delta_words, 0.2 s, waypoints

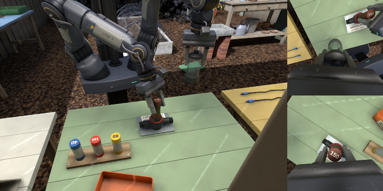R 46 436 510, 29 92 -26, -67 1 -74, 48. L 196 299 619, 0 100 0, -98 0 20, 52. Base. Camera 559, -1 60 80, 100 2 0

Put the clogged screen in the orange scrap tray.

R right 0 tipaway 0 close 19 L right 0 ccw 1 close 9 B500501500
